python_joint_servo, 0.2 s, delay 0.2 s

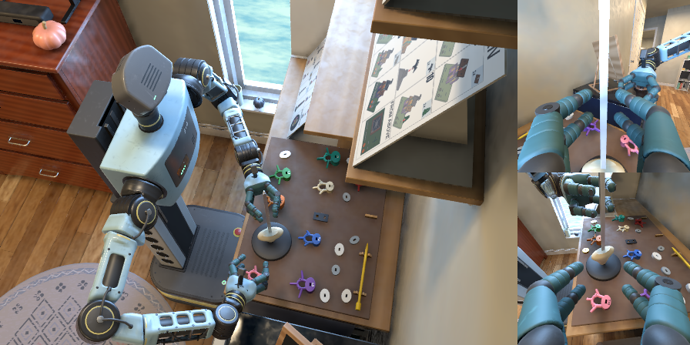R joints 32 93 -59 115 151 -52 -11, 363 -232 938, 8 86 -50, 100 -9 0, 53, tips 19 -35 131, 19 35 131, -19 35 131, -19 -35 131. L joints 2 32 -50 129 22 -13 90, 373 -80 990, 51 -86 1, -86 -51 0, 30, tips 19 23 131, 19 -23 131, -19 -23 131, -19 23 131. Torso joints 700. Base. Camera 589 -631 2257, -19 47 -87, 97 24 -8
right.servo_j([0.553, 1.625, -1.038, 2.011, 2.635, -0.906, -0.193])
right.gripper.move(0.053)
right.move_thumb(0.019, -0.035, 0.131)
right.move_index(0.019, 0.035, 0.131)
right.move_middle(-0.019, 0.035, 0.131)
right.move_ring(-0.019, -0.035, 0.131)
left.servo_j([0.030, 0.567, -0.869, 2.250, 0.384, -0.220, 1.572])
left.gripper.move(0.030)
left.move_thumb(0.019, 0.023, 0.131)
left.move_index(0.019, -0.023, 0.131)
left.move_middle(-0.019, -0.023, 0.131)
left.move_ring(-0.019, 0.023, 0.131)
torso.move(0.700)
base.move(0.000, 0.000, 0.000)

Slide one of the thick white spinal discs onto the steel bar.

right.servo_j([0.586, 1.526, -0.994, 2.024, 2.466, -0.710, 0.127])
right.gripper.move(0.054)
left.servo_j([-0.070, 0.757, -0.797, 2.364, 0.418, -0.176, 1.593])
left.move_middle(-0.019, -0.024, 0.131)
